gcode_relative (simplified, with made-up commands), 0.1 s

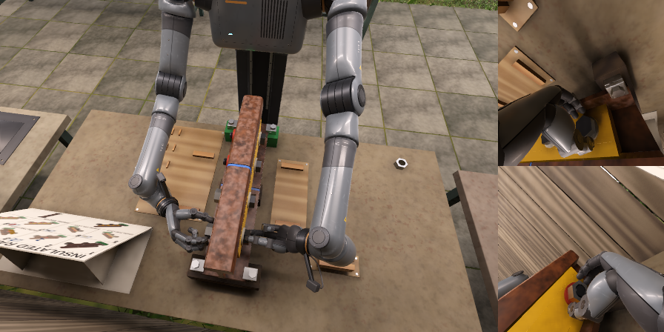R 658 -59 115, 2 100 0, 98 -2 20, 46, tips 17 15 123, 26 78 125, 6 78 125, -13 40 67. L 659 66 113, 0 -100 0, 36 0 93, 46, tips 17 -15 123, 26 -78 125, 6 -78 125, -13 -41 66. Base. Camera 840 87 795, -51 -8 -86, -15 99 0

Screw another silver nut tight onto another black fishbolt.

T1 G91 G1 X0.0 Y0.0 Z0.0 A0.0 B0.6 C0.0 S36.6
T1 M100 (thumb) 0.1 2.5 0.0
T1 M100 (index) 0.0 -2.0 0.0
T1 M100 (middle) 0.0 -2.5 0.0
T2 G91 G1 X0.5 Y-0.9 Z-0.5 A0.0 B-0.6 C0.0 S37.6
T2 M100 (thumb) 0.1 -2.4 0.0
T2 M100 (index) 0.0 2.0 0.0
T2 M100 (middle) 0.0 2.5 0.0
